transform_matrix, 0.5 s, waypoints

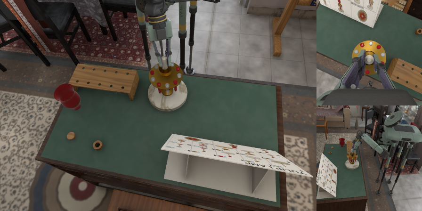R 617 235 260, 35 23 -91, 56 -83 0, 19. Base. Camera 1121 472 920, -41 -25 -88, -37 93 -9
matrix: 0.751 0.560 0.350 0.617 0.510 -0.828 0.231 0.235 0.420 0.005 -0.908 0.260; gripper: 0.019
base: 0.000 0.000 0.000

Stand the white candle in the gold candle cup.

matrix: 0.751 0.560 0.350 0.617 0.510 -0.828 0.231 0.235 0.420 0.005 -0.908 0.259; gripper: 0.038
